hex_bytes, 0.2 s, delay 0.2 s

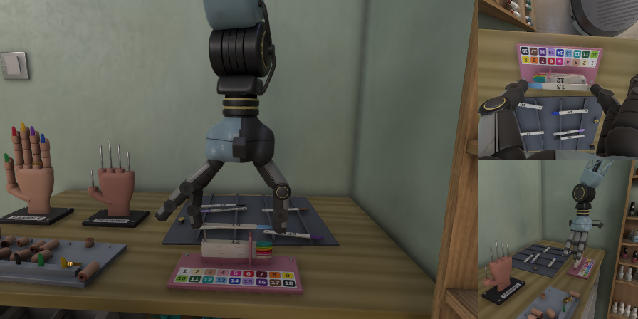R 0 191 475, -1 100 0, -100 -1 7, 121, tips 0 -71 179, 30 126 156, 0 74 179, -30 126 156. Base. Camera 284, 0 18 98, 100 0 0

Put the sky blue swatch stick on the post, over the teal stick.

7FC7FC8358008008004C7800800800800800800800800800800800800800800800
